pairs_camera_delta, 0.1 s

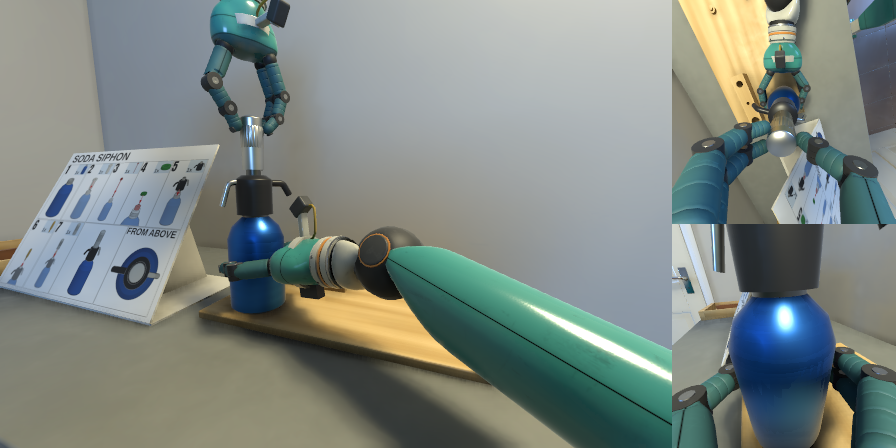R -126 57 420, -77 8 63, 62 -12 77, 69, tips 0 -44 145, 12 42 146, -12 43 146. L -122 -143 384, 0 99 16, -68 12 -72, 27, tips 0 21 145, 12 -22 146, -12 -22 146. Base. Head 23 8. Camera 196, 0 -99 -15

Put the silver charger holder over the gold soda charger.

R: position x=+0 y=+0 z=+0 rotation rx=-0.2 ry=-0.1 rz=+0.0 grip=-15 thumb thumb_x=+0 thumb_y=+31 thumb_z=-7 index index_x=+0 index_y=-25 index_z=-4 middle middle_x=+0 middle_y=-26 middle_z=-4 | L: position x=+1 y=+0 z=-1 rotation rx=-0.5 ry=-22.2 rz=-3.3 grip=+9 thumb thumb_x=+0 thumb_y=+6 thumb_z=+0 index index_x=+0 index_y=-4 index_z=+0 middle middle_x=+0 middle_y=-4 middle_z=+0 | base forward=+0 left=+0 turn_left=+0.0 | head pan=-0.1 tilt=+0.0
